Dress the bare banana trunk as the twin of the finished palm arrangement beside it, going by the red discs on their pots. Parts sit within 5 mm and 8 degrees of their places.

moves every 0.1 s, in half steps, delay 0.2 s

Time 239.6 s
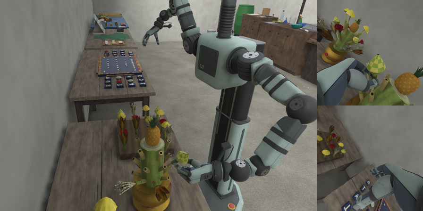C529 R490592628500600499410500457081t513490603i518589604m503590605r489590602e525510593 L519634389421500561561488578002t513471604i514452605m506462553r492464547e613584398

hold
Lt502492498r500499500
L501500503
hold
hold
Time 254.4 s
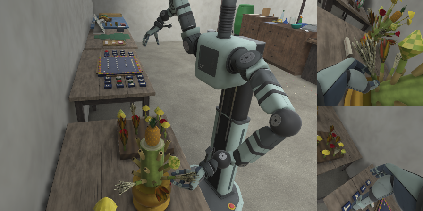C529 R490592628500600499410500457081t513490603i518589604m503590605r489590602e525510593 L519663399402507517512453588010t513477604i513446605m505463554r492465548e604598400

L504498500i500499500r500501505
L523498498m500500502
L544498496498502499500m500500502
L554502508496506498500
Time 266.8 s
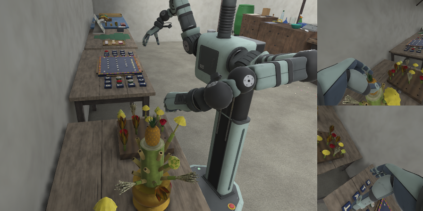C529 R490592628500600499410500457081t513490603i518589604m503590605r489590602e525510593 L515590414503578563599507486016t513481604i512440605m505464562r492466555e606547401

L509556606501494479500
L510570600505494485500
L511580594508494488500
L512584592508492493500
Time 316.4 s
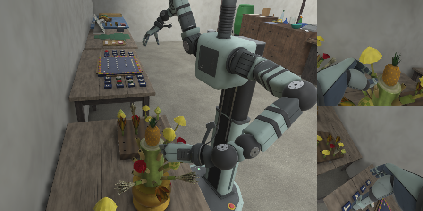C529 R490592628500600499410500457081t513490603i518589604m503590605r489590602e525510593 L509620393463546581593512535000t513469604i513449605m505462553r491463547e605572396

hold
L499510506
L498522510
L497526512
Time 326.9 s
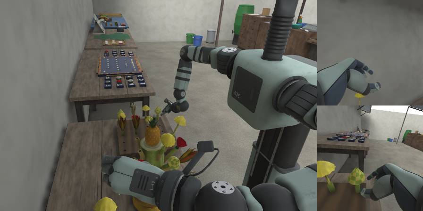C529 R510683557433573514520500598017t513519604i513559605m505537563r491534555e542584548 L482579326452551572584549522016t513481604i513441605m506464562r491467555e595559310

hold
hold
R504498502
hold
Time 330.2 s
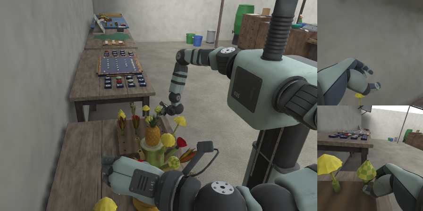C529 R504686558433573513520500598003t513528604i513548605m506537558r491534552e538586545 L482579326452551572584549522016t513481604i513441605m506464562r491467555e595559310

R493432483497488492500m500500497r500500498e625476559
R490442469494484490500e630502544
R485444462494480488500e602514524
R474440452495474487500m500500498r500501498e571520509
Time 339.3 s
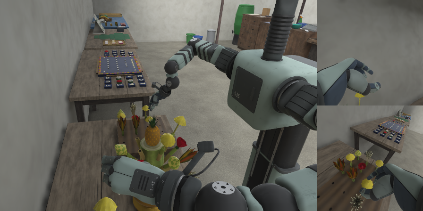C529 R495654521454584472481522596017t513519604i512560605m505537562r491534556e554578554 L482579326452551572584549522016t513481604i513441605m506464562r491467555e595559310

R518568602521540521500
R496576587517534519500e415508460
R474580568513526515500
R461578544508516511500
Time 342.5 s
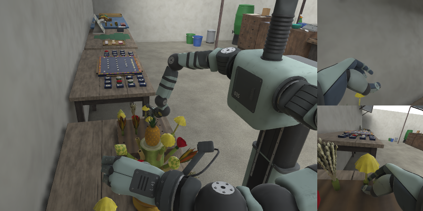C529 R485690554434573514521500598004t513527604i514550605m505537562r491534555e526592533 L482579326452551572584549522016t513481604i513441605m506464562r491467555e595559310

R503480499t501510497m500500497
R502462501r500500498
R502442501500498500500m500500497r500500498
R500428496499494497500r500500498
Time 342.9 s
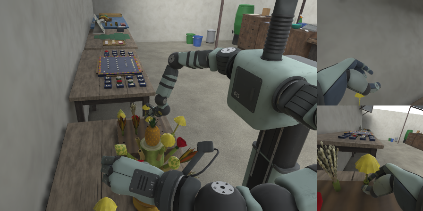C529 R485686554434573514521500598003t513528604i513549605m506537559r491534552e527588535 L482579326452551572584549522016t513481604i513441605m506464562r491467555e595559310

R494414480498486490500
R490408460498474486500m500500497r500500498
R486404440495466482500
R482406425494462480500
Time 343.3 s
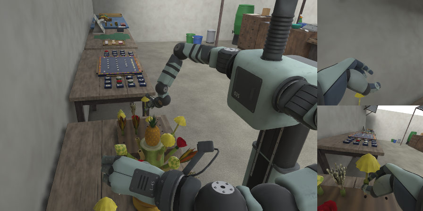C529 R483668549437578506510500600002t513528604i513549605m506537556r491534550e537577545 L482579326452551572584549522016t513481604i513441605m506464562r491467555e595559310

R480410415493458481500i501492498m500500498r500501498
R479414410493456483500
R478420407492454485500
R478424401491452487500
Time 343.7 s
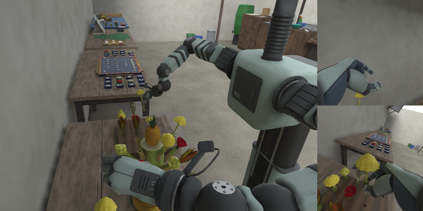C529 R480649530451585484479506598002t513529604i513549605m506537554r491535548e547573551 L482579326452551572584549522016t513481604i513441605m506464562r491467555e595559310

R482432398488452488500m500501499r500501499
R483436397488452488500e476474486
R482440394489452490500
R484448390488452492500
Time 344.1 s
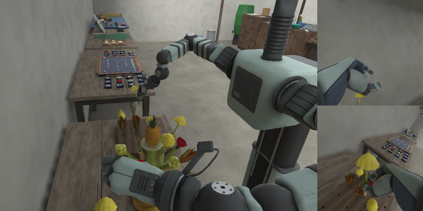C529 R476634508469587463447517583002t513529604i513548605m506538553r491536547e544568549 L482579326452551572584549522016t513481604i513441605m506464562r491467555e595559310

R484448386486450493500
R486452385486448493500
R488458386486450493500
R491462383485450495500
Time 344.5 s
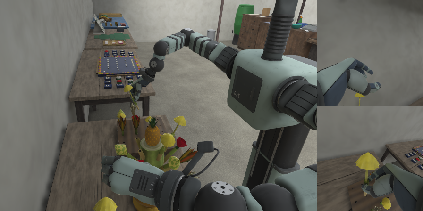C529 R473623483491584447422527556002t513529604i513548605m506538552r491536547e536560544 L482579326452551572584549522016t513481604i513441605m506464562r491467555e595559310

R492464381486450498500
R495468380487450496500
R498472379487450496500
R499476380487450498500e450490432
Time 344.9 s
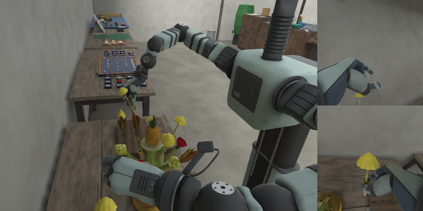C529 R471615456516579440408534520002t513529604i513548605m506538552r491536547e527553533 L482579326452551572584549522016t513481604i513441605m506464562r491467555e595559310

R502476379489452499500e450494423
R507478379490452498500
R512482377490452498500
R517486382492454498500
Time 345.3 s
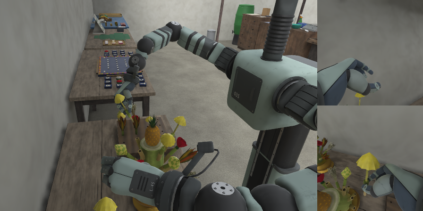C529 R472610430539574445408536482002t513529604i513548605m506538552r491536547e516550516 L482579326452551572584549522016t513481604i513441605m506464562r491467555e595559310

R518490393494458499500
R520494407496462498500
R523498420498466499500
R524504436500472500500
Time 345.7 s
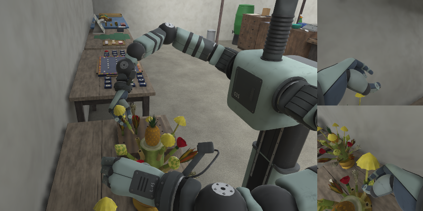C529 R476608406557571458420536452002t513529604i513548605m506538552r491536547e509550495 L482579325452550572584549522016t513481604i513441605m506464562r491467555e595559310

R522514459500476500500
R517522479500482500500
R510516494
hold
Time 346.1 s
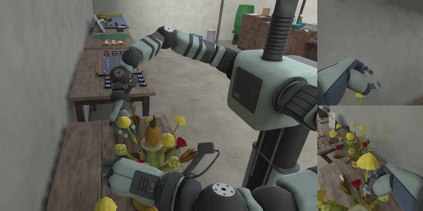C529 R480611395564571469430536438002t513529604i513548605m506538552r491536547e508551483 L482579325452550572584549522016t513481604i513441605m506464562r491467555e596559310

hold
R503498504500500500500
hold
R503500504
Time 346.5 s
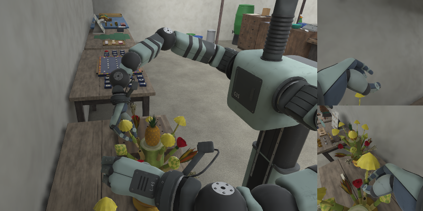C529 R481612395564571470431536438002t513529604i513548605m506538552r491536547e508552482 L482579326452550572584549522016t513481604i513441605m506464562r491467555e596559310

R506510507496500503500
R508518511493500506500
R508518511495500506500
R507514508
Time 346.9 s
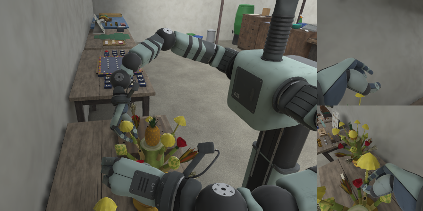C529 R481614396563571468430533437002t513529604i513548605m506538552r491536547e507553485 L482579325452550572584549522016t513481604i513441605m506464562r491467555e595559310

R506512505
R506510505
R506510507
R504508506
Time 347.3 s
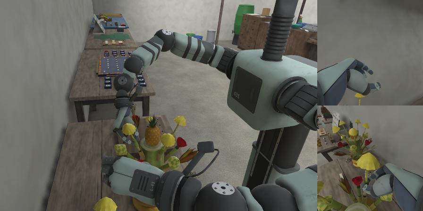C529 R482617397561572468429532437002t513529604i513548605m506538552r491536547e507554486 L482579325452550572584549522016t513481604i513441605m506464562r491467555e595559310

R504504506
R503502504
hold
hold
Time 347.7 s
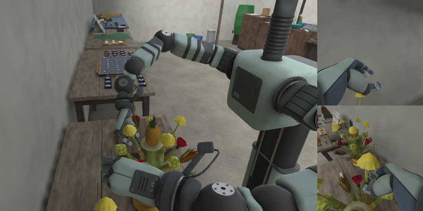C529 R482618397562572468430532437002t513529604i513548605m506538552r491536547e507555487 L482579326452550572584549522016t513481604i513441605m506464562r491467555e595559310

hold
hold
R502498505
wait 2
R503498504
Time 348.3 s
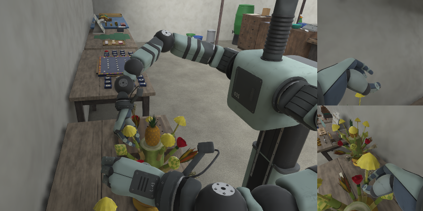C529 R483618398562572468430532437002t513529604i513548605m506538552r491536547e507555487 L482579326452550572584549522016t513481604i513441605m506464562r491467555e595559310

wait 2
R506510507e496516500
R508522511
R509528513
R508524511t500506499i501494498
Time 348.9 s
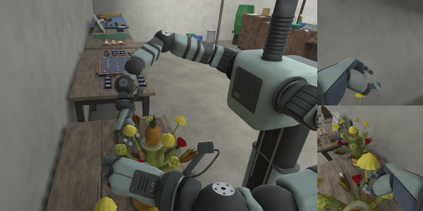C529 R483620398562572468430532437002t513529604i513548605m506538552r491536547e507557488 L482579325452550572584549522016t513481604i513441605m506464562r491467555e595559310

R507514508t500502499i500498499
R505506504t500499500i500501500
hold
Rt500499500i500501500
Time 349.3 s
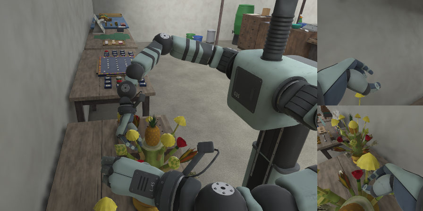C529 R484624400561572468430532437003t513529604i513549605m506538552r491536547e506559489 L482579326452550572584549522016t513481604i513441605m506464562r491467555e595559310

Rt500499500i500501500
Rt500497500i500503500
Rt500493500i499508500m500499502r500499502
Rt500492500i500508500m500500504r500498505
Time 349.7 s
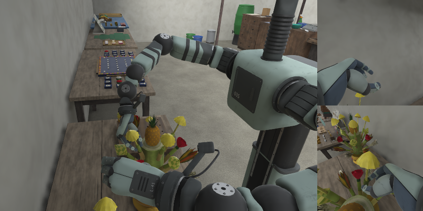C529 R484625400562572468430532437005t513527604i513551605m506538552r491536547e506559489 L482579325452550572584549522016t513481604i513441605m506464562r491467555e595559310

Rt500494500m500499507r500498506
Ri500503500m500499506r500499505
Rm500499506r500500504
R500498504
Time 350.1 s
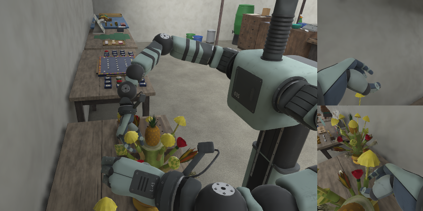C529 R484625400562572468430532437016t513520604i513559605m506537557r491534552e506559489 L482579325452550572584549522016t513481604i513441605m506464562r491467555e595559310

R489484508r500500502
R477470516
R464456525498500499500
R455452538493502497500
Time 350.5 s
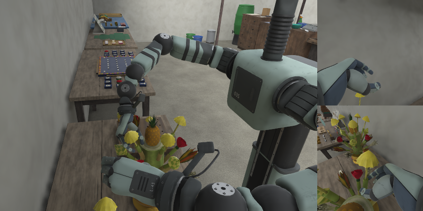C529 R482623400561572468429532437017t513519604i513559605m506536562r491534555e507557490 L482579325452550572584549522016t513481604i513441605m506464562r491467555e595559310

R456468563481502489500
R465494592466504479500
R480518612459506474500
R497532623455506474500
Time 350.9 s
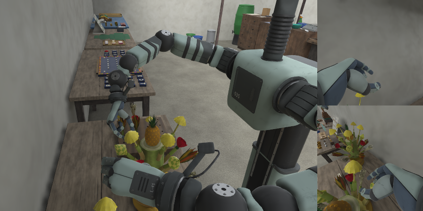C529 R474615410565565460431530435017t513519604i513559605m506536562r491534555e507560500 L482579325452550572584549522016t513481604i513441605m506464562r491467555e595559310

R514538624458508478500
R524538622463508480500
R530536623468508483500
R533534622475510488500
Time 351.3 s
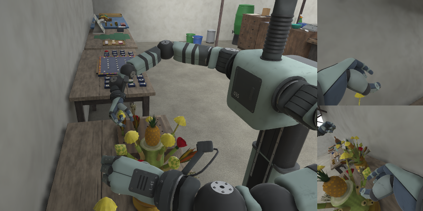C529 R473621436571537440431520430017t513519604i513559605m506536562r491534555e515576523 L482579326452551572584549522016t513481604i513441605m506464562r491467555e595559310

R533530622479510492500
R535528623485510495500
R535526621489512499500
R536526624495512502500
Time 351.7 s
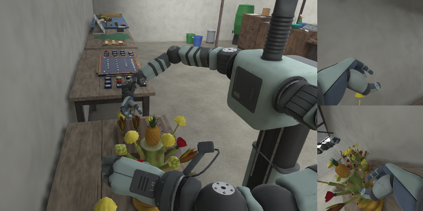C529 R480628462569519430428513432017t513519604i513559605m506536562r491534555e528584538 L482579326452551572584549522016t513481604i513441605m506464562r491467555e595559310

R537524622500512504500
R534522618506512507500
R531526621510514511500
R526528621515514514500
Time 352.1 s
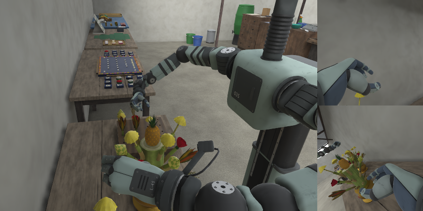C529 R488633488561519423421510439017t513519604i513559605m506536562r491534555e541583548 L482579326452551572584549522016t513481604i513441605m506464562r491467555e595559310

R522534621523516517500
R516538616525516521500
R506552609531516524500
R497568598535518523500
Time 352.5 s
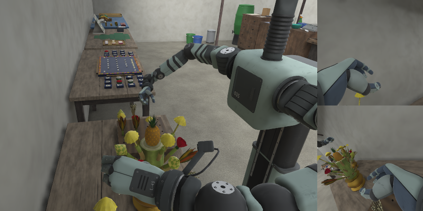C529 R492641515549536420413508451017t513519604i513559605m506536562r491534555e549581552 L482579326452551572584549522016t513481604i513441605m506464562r491467555e595559310

R487584574535516523500
R483600550532514522500
R484606515525512517500
R491604487519510511500
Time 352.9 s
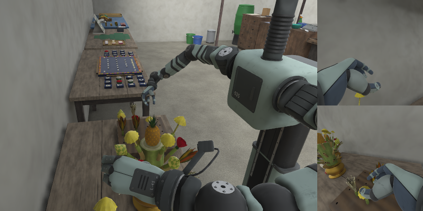C529 R490658534531563428407503463017t513519604i513559605m506536562r491534555e548589550 L482579326452551572584549522016t513481604i513441605m506464562r491467555e595559310

R500590467512506508500
R509572458
R514554458502502501500
R514544460
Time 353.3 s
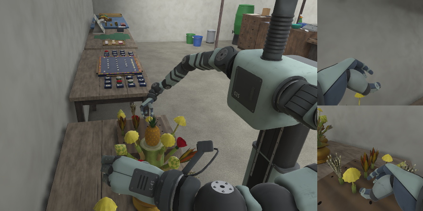C529 R488679531522573435405500468017t513519604i513559605m506536562r491534555e545600545 L482579326452551572584549522016t513481604i513441605m506464562r491467555e595559310

R512532470
R510522478
R508512488
hold
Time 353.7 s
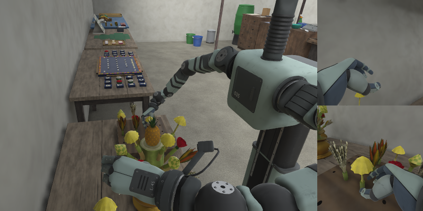C529 R490688524521573435405500469017t513519604i513559605m506536562r491534555e545604543 L482579326452551572584549522016t513481604i513441605m506464562r491467555e595559310

hold
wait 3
R501498498
R502498496
hold
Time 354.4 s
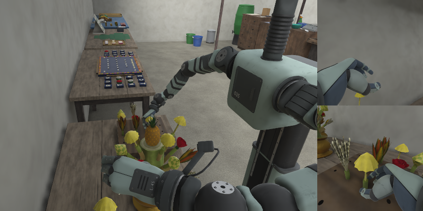C529 R490689523521573435405500469017t513519604i513559605m506536562r491534555e545604543 L482579326452551572584549522016t513481604i513441605m506464562r491467555e595559310

hold
hold
R500498500t500502500i500497500
R499500497
R499500497t500506499i501493498m500500499r500500499
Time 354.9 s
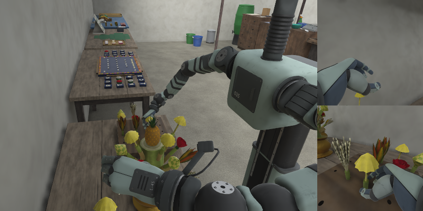C529 R490689522521573435405500469016t513519604i513559605m506536562r491534555e545604543 L482579326452551572584549522016t513481604i513441605m506464562r491467555e595559310

Rt500501501i500498500m499500500r500500501
Rt500503500i500496500r500500501
Rt499502501i499499501r500500501
Rt500504500i500496500
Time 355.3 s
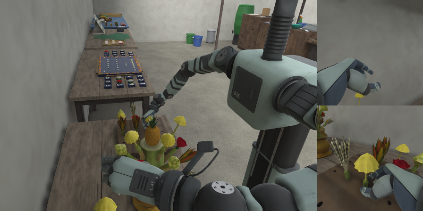C529 R490689522521573435405500469011t513522604i513555605m505536562r491534556e544604543 L482579326452551572584549522016t513481604i513441605m506464562r491467555e595559310

Rt500504500i500496500
Rt500505500i500495500
Rt500504500i501496500
Rt500501500i500499500
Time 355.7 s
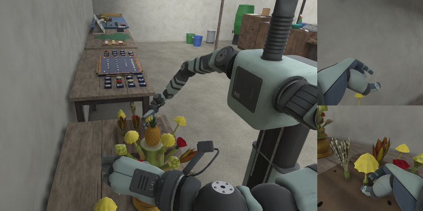C529 R490689522521573435405500469005t513526605i513551605m505536562r491534556e544604543 L482579326452551572584549522016t513481604i513441605m506464562r491467555e595559310

Rt500505498i501495498r500500499
Rt500509497i501491497m501500497r500500497
R503496499
R502480501t501510497i502490497
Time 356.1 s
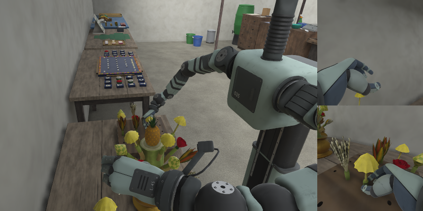C529 R490689522521573435405500469003t513527604i513549605m505536561r491534555e544604543 L482579326452551572584549522016t513481604i513441605m506464562r491467555e595559310

R500460500m500500497r500500498e506454525
R502440501r500500498
R505426503i501491497m500500497r500500498
R519412511498498499500
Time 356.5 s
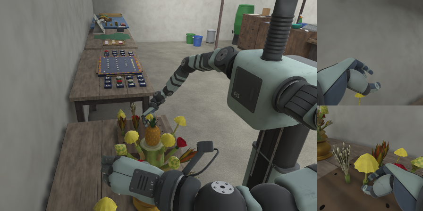C529 R490682522521573435405500469002t513528604i514548605m506536558r491534552e546595547 L482579326452551572584549522016t513481604i513441605m506464562r491467555e595559310

R536402517495498496500m500500497r500500498
R552396516487498496500
R560396509478494496500
R557400487467490500500m500501498r500501498
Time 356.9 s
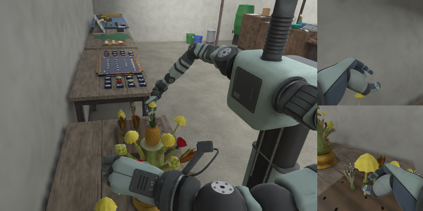C529 R497662525523570432405500468002t513528604i514548605m506537555r492534550e558578555 L482579326452551572584549522016t513481604i513441605m506464562r491467555e595559310

R548410459457488502500e532482507
R532426429451486505500e504506500
R514440405451484510500
R499454391457484511500t502509497r500501499
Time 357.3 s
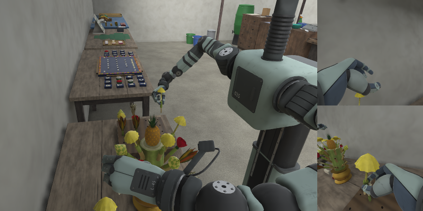C529 R507642516528548417408488462002t513528604i514548605m506538553r491535548e566574557 L482579326452551572584549522016t513481604i513441605m506464562r491467555e595559310

R490460382464486511500
R485462378472486511500
R483462377479488512500
R482464380488490512500
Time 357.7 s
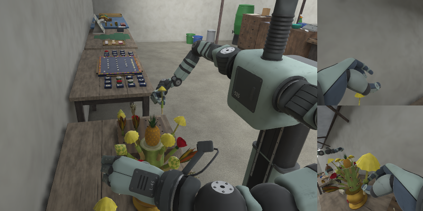C529 R505632491535527410415470457002t514529604i514548605m506538553r491536547e556580554 L482579326452551572584549522016t513481604i513441605m506464562r491467555e595559310

R481462378495490511500
R483458383505490509500
R484456388511492510500
R488456399516494508500
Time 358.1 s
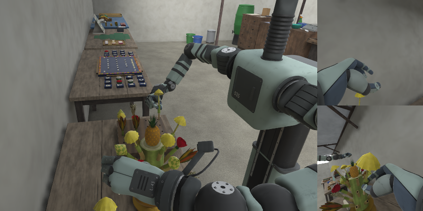C529 R501624465541526412421461452002t514529604i514548605m506538553r491536547e546581550 L482579326452551572584549522016t513481604i513441605m506464562r491467555e595559310

R492458410522494506500e467488480
R495460422524496505500
R499466437524498505500
R499476451522498504500
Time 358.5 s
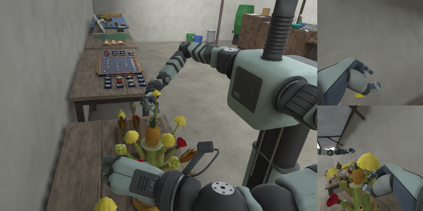C529 R499615445543540419425466443002t514529604i514548605m506538553r491536547e539578546 L482579326452551572584549522016t513481604i513441605m506464562r491467555e595559310

R503486461518498504500
R503492479510498502500
R502498496504500500500
hold
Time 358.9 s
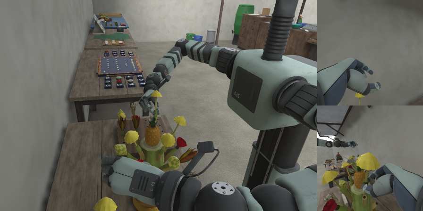C529 R499612436543551426427471438002t514529604i514548605m506538553r491536547e534574543 L482579326452550572584549522016t513481604i513441605m506464562r491467555e595559310

hold
R502498501
hold
R501504498499500502500
R499514493498502504500
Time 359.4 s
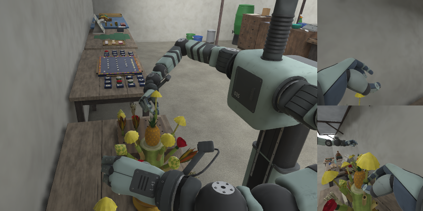C529 R499612436543552426427472438002t514529604i514548605m506538553r491536547e534574543 L482579326452551572584549522016t513481604i513441605m506464562r491467555e595559310

R500518491498502504500
R501516494
R502514496
R502512496
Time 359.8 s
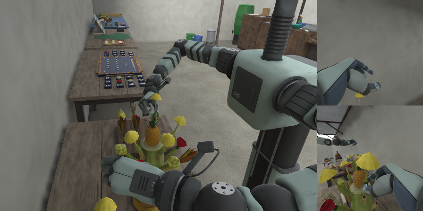C529 R498616434541552425427470439002t514529604i514548605m506538553r491536547e532575542 L482579326452551572584549522016t513481604i513441605m506464562r491467555e595559310

R502510496
R502508496
R501506498
hold
